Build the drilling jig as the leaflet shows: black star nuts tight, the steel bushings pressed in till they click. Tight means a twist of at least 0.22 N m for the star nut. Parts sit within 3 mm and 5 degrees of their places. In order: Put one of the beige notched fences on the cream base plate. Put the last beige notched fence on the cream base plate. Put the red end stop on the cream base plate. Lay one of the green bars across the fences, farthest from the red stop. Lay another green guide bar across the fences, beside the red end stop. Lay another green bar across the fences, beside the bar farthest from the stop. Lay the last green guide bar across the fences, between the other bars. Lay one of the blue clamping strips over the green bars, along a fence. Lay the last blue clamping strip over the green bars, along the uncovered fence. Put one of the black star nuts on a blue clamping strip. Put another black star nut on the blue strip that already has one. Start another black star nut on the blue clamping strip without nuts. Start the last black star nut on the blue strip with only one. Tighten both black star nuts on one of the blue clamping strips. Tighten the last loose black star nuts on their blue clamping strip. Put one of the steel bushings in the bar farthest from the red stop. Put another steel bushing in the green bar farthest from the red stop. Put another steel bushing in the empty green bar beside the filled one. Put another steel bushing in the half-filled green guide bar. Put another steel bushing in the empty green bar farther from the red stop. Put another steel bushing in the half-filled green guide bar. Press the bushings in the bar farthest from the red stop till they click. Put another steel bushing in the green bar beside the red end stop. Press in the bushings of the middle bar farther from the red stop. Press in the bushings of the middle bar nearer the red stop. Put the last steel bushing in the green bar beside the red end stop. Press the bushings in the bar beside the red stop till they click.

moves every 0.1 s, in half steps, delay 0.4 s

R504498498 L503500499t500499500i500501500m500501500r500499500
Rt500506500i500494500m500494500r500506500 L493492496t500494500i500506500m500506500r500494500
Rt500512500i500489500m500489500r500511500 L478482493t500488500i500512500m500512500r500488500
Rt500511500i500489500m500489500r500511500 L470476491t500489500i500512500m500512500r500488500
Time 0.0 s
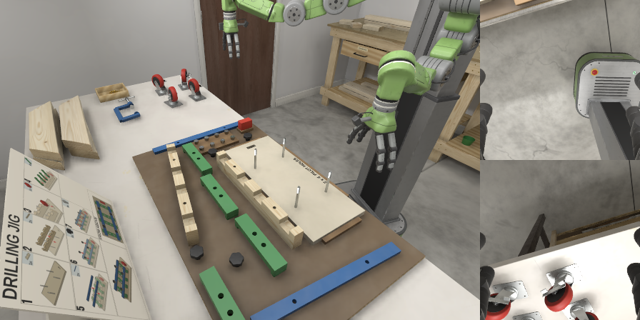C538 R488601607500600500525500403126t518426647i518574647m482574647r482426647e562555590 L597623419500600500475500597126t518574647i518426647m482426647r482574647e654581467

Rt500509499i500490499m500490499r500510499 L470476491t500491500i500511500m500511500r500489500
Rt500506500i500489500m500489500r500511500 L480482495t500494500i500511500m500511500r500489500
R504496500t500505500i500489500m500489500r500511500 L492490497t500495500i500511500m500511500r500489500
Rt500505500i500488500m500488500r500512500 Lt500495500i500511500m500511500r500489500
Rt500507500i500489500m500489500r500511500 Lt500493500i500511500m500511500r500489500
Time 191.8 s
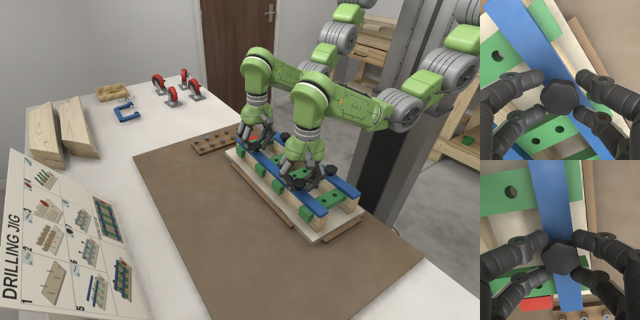C538 R511624431500600500419500441020t519482644i518518645m482517644r482482644e563588483 L538624386501600500401501485030t519522646i518476646m482477646r482522646e605585417

R502498501500376500500 L502498501500376500500
R503498502500376500500 L502498501500376500500
R503498502500376500500 L502498501500376500500
R501498503500376500500 L502498504500378500500
R502498501500376500500 L502498501500376500500
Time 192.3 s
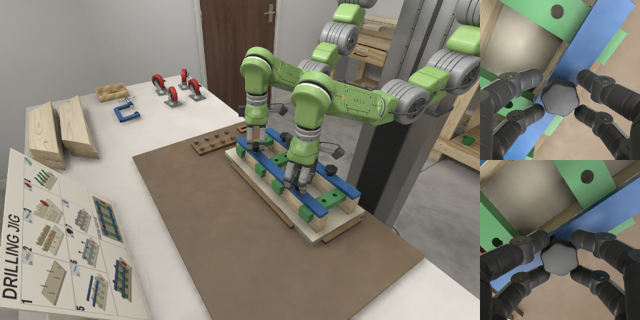C538 R511624431500600500517500401018t519484644i518517645m482517645r482483645e563586483 L539624386500600500471500404029t519522647i518477647m482478647r482522646e607579417

R503498502499378502500 L502498501500376500500
R503498502499378502500e503498502 L502498501500378500500e500486500
R502498501500376500500 L503498502500378500500
R502498501500374500500 L503498502500376500500
R503498502500376500500 L502498501500376500500
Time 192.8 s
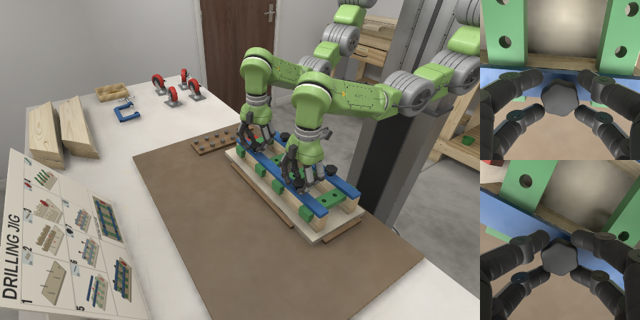C538 R512624431501600500596499472018t519484644i518517645m482517645r482482645e564583483 L538624386500600500574500432029t519522647i518477647m482478647r482522646e608574418

R503498502500378500500 L502498501499376502500
R502498501500378500500t500500499 L502498501499376502500
R502498501498376499500e499490497 L502498504500376500500e498486499
R503498502497376501500 L503498502500378500500
R503498502499376502500e502498504 L502498501500378500500e498490499
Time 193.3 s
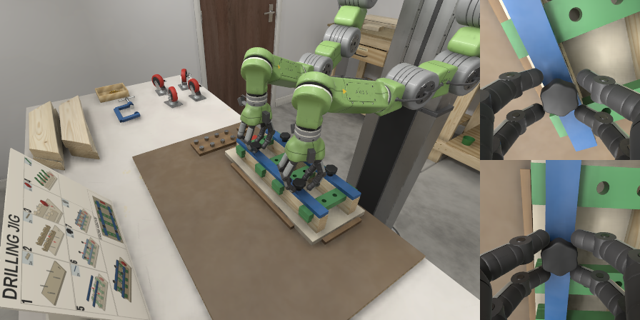C538 R512623431501600501567499574018t519484644i518518645m482517645r482483645e564581484 L538624386500600500593500536029t519522647i518477647m482478647r482522646e609569418

R502498504500376500500 L502498501500376500500
R502498501500376500500t500500501 L502498501500376500500e497492498
R502498501500376500500i500499501 L502498501500376500500
R503498502500384500500i500499500e500488500 L503500502500384500500e498492499
R503498502500426500500 L503498502499426502500
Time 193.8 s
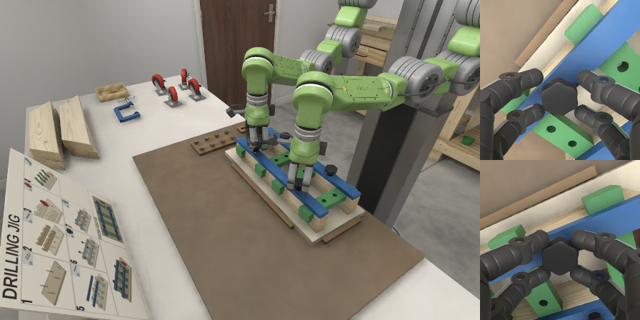C538 R512623431500600500463500593018t519484643i518518645m482517645r482483645e565578484 L538624386500600500510500600029t519522647i518477647m482478647r482522646e609565418

hold
R502498501 L501498503500496500500
hold
Ri500498500
Rt499498502i500503501m500502502r500498502 Lt499497500i500503500m500503500r500498500
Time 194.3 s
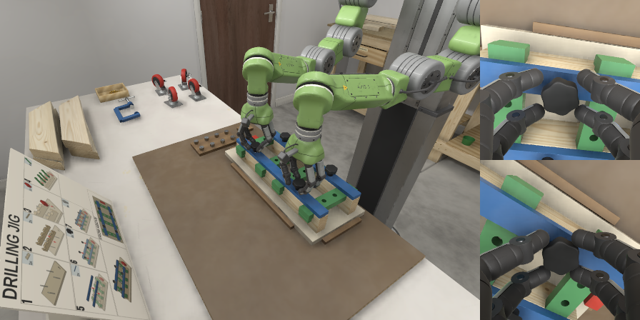C538 R512623431500600501409500540018t519484644i518518645m482517645r482483645e565576485 L539623386499600500437500578029t519522647i518477647m482478647r482522646e610564418

R501498503498502499500t499500502m500499502r500501502 L502498501498502499500t499492500i500509500m500506500r500492500
R501498503498506499500t499501502 L502498501498506499500t500495500i500510500r500490500
R499498502497510501500t500504501i500502501m500496501r500504501 L501498503500510500500t500495500i500505500m500506500r500495500
R499498502499518502500t500505500m500495500r500505500 L502498501500518500500t501500500i500501500m500506500r500495500
R501500503500538500500t500505498i500494498m500492497r500507497 L503500502500538500500t500488495i500518492m500517493r500484493
